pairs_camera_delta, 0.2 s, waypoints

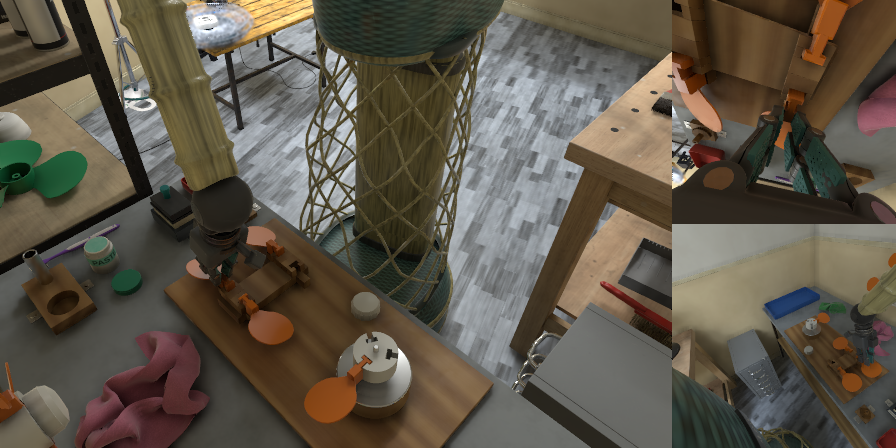R -220 80 919, -24 48 84, -70 51 -49, 13. Base. Camera 775, -1 -71 -70

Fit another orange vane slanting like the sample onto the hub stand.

position x=-1 y=-15 z=-15 rotation rx=-0.1 ry=+0.0 rz=+0.0 grip=-5 | base forward=+1 left=+0 turn_left=+0.0
